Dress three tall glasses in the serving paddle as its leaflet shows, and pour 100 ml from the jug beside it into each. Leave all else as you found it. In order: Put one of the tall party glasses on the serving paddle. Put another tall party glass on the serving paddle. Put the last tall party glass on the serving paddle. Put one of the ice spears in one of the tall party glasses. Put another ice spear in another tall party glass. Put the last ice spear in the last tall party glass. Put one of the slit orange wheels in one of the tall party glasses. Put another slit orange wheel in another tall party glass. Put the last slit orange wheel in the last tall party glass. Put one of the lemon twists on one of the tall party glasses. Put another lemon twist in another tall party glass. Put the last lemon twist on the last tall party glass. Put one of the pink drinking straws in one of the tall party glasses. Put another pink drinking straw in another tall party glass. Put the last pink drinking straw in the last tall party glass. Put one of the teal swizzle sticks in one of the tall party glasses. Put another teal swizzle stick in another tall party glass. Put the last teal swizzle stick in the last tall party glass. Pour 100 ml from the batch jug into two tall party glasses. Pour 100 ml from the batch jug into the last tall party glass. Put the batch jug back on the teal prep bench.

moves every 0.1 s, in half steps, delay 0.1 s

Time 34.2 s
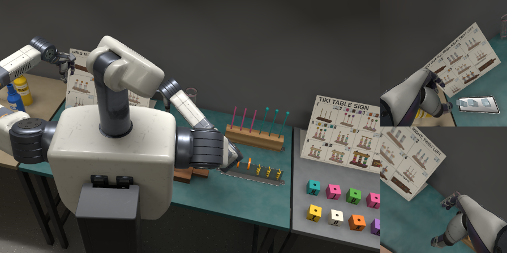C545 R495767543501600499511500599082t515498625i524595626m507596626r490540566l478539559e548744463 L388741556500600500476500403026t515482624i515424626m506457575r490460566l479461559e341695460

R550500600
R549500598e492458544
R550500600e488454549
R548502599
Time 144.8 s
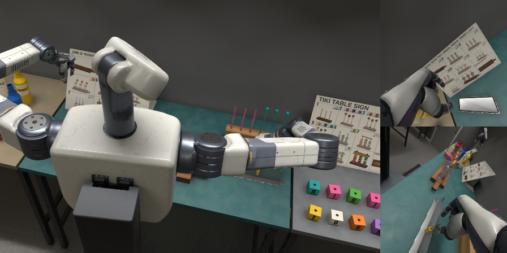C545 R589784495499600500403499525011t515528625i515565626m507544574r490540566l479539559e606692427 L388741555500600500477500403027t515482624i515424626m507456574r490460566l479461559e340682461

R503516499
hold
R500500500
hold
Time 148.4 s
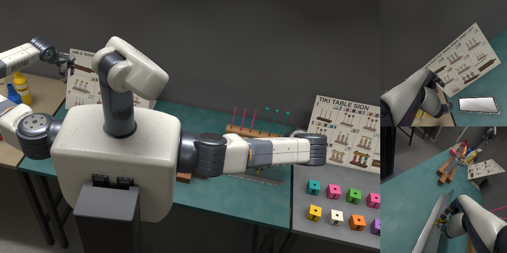C545 R593798495500600500402500521003t516533624i516557626m507544570r490540562l479539556e604698433 L388741555500600500477500403027t515482624i515424626m507456574r490460566l479461559e340682461

R465446502500520500500
R445458503500530500500
R432462504499536502500
R430462503499538502500
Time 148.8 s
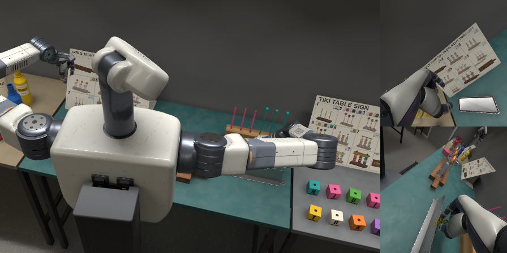C545 R586787496500600500405500532003t515533624i517557626m507544569r490541561l479540555e607692426 L388741555500600500477500403027t515482624i515424626m507456574r490460566l479461559e340682461

R428462505500540500500
R430462505500540500500
R428462505499540502500
R428462505499540502500
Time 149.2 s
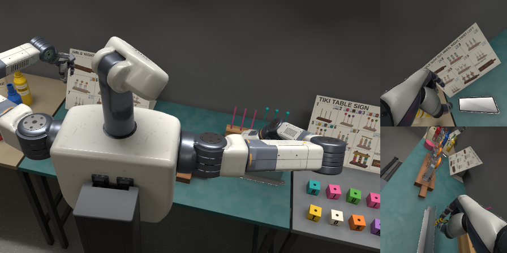C545 R572779497500600500417500557002t515533624i517557626m507544569r490541561l479540555e608688419 L388741555500600500477500403027t515482624i515424626m507456574r490460566l479461559e340682461

R430464505500540500500t502505499i500494498r500500499
R432466504500538500500
R434466505499538502500t502507498i501493497m500500499l500500499
R434466505499536502500t501508498i501493498r500501499
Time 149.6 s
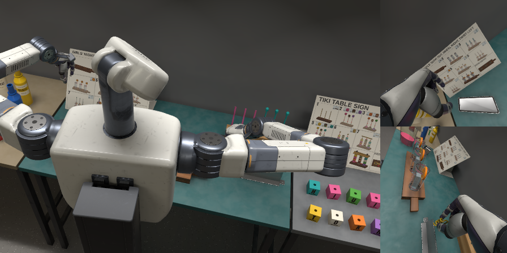C545 R558772498500600500436500576003t516532625i516557626m507544569r490541561l479540555e609686417 L388741555500600500477500403027t515482624i515424626m507456574r490460566l479461559e340682461

R434464505500538500500t501509498i501492498m500500498r500501498l500500498
R431464506500540500500m500500498
R429462507500542500500i502491497m500500498r499501498l500501498
R426464508500542500500m500500498
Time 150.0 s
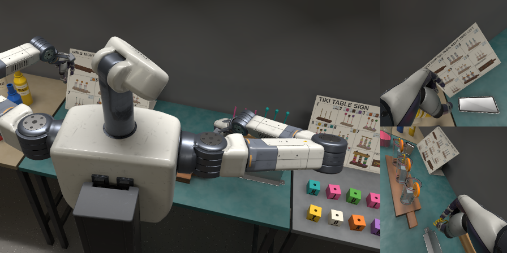C545 R544765498500600500457500590002t516533625i516557626m507544567r490542559l478540553e608687421 L388741555500600500477500403027t515482624i515424626m507456574r490460566l479461559e340682461

R421468506500542500500e477514583
R414476506500540500500e465518602
R405486509500540500500e447528623
R394496509500540500500
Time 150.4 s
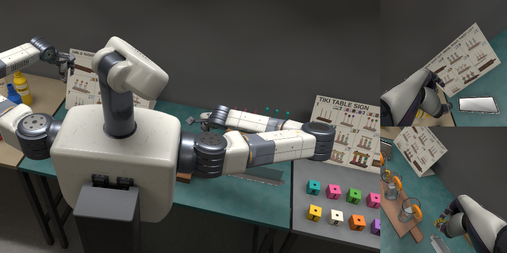C545 R529758500500600500484500599002t516533625i517556626m507544565r490542558l478541552e604690436 L388741555500600500477500403027t515482624i515424626m507456574r490460566l479461559e340682461

R390502508500540500500
R390506508500538500500
R405514507500532500500e390542604
R428524503500524500500
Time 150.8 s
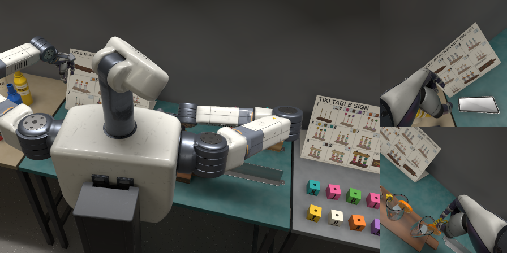C545 R507758501499600500512500599002t516533625i517556626m507544565r489542558l478541552e587700462 L388741555500600500477500403027t515482624i515424626m507456574r490460566l479461559e340682461

R459536501501516498500t500507498i500492498
R485550501i500493498m500500501l501500501
R498552499t500505498i500494498r500499501l501499501
R503546499m500500502r500499502l501499502
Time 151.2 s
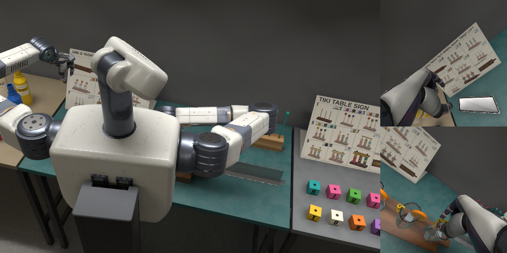C545 R496765502500600501524500597002t516533625i516557626m507544565r489542558l478541552e573707472 L387741555500600500477500403027t515482624i515424626m507456574r490460566l479461559e340682461

R500530500m500500502
Rt501506499
hold
hold
